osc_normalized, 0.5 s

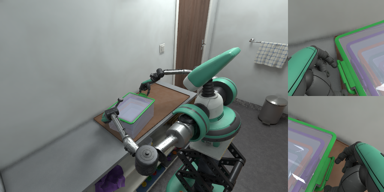R 599 -3 171, -8 41 -91, 98 20 0, 34, tips 15 13 124, 15 80 125, 6 44 75, -10 40 66, -21 39 59. L 517 375 172, 9 -41 -91, -98 -21 0, 34, tips 15 -13 124, 15 -80 125, 6 -44 75, -10 -40 66, -21 -39 60. Base. Camera -220 787 866, 61 -59 -54, -72 -69 -6

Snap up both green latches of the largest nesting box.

[-0.017, 0.072, 0.060, 0.000, 0.000, 0.000, 0.28, 0.000, 0.000, 0.000, 0.000, 0.000, 0.000, 0.000, 0.000, 0.000, 0.000, 0.000, 0.000, 0.000, 0.000, 0.000, 0.015, -0.074, 0.064, 0.000, 0.000, 0.000, 0.29, 0.000, 0.000, 0.000, 0.000, 0.000, 0.000, 0.000, 0.000, 0.000, 0.000, 0.000, 0.000, 0.000, 0.000, 0.000, 0.000, 0.000, 0.000]
